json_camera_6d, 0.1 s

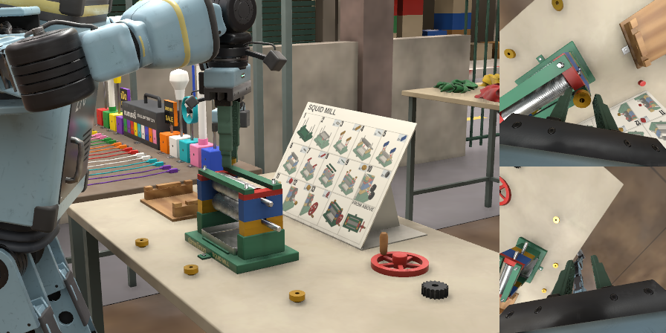R -33 -41 1186, 1 97 22, -25 22 -94, 30. L -45 -16 1662, 1 97 23, 26 -22 94, 39. Base. Camera 544, -2 -97 -23
{"right": {"position": [-0.033, -0.041, 1.186], "rotation": [0.968, 0.043, -0.246, -0.249, 0.220, -0.943], "gripper": 0.030}, "left": {"position": [-0.045, -0.016, 1.662], "rotation": [-0.966, -0.048, 0.256, 0.260, -0.222, 0.940], "gripper": 0.039}, "base": [0.000, 0.000, 0.000]}

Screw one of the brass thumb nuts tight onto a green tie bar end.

{"right": {"position": [-0.033, -0.041, 1.187], "rotation": [0.968, 0.043, -0.246, -0.249, 0.221, -0.943], "gripper": 0.030}, "left": {"position": [-0.045, -0.016, 1.662], "rotation": [-0.982, 0.056, -0.181, -0.189, -0.225, 0.956], "gripper": 0.039}, "base": [0.000, 0.000, 0.000]}
